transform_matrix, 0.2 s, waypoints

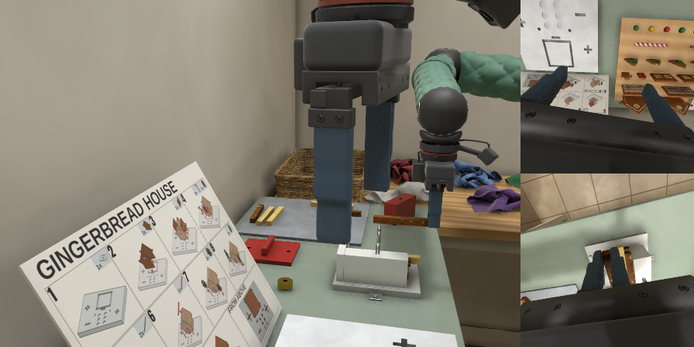R 520 36 126, 0 0 -100, -19 98 0, 12. L 519 632 346, 0 0 -100, 0 100 0, 110. Base. Camera 435 969 453, 42 -87 -25, -90 -43 -2
right matrix: -0.982 -0.190 0.000 0.520 -0.190 0.982 -0.001 0.036 0.000 -0.001 -1.000 0.126; gripper: 0.012
left matrix: -1.000 -0.002 -0.004 0.519 -0.002 1.000 -0.004 0.632 0.004 -0.004 -1.000 0.346; gripper: 0.110
base: 0.000 0.000 0.000

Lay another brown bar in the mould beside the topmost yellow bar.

right matrix: -0.982 -0.190 0.001 0.521 -0.190 0.982 0.002 0.034 -0.001 0.002 -1.000 0.088; gripper: 0.011
left matrix: -1.000 -0.002 -0.004 0.519 -0.002 1.000 -0.004 0.630 0.004 -0.004 -1.000 0.347
